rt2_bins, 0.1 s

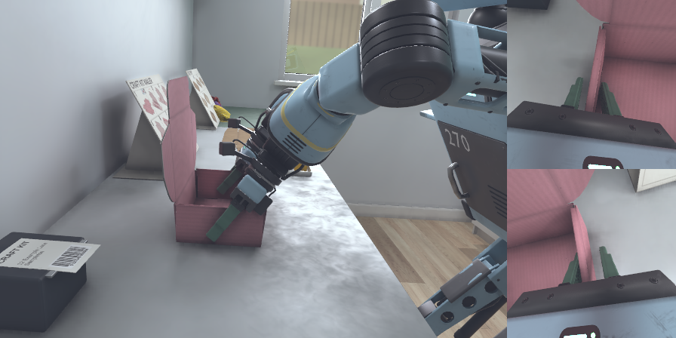R 616 -145 35, 61 -2 -79, -2 -100 0, 30. L 615 109 29, 60 18 -78, -3 -97 -25, 31. Base. Camera 573 792 343, -3 -96 -27, -100 1 6

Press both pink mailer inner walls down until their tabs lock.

0 128 128 128 128 128 128 185 128 128 128 128 128 128 183 128 128 128
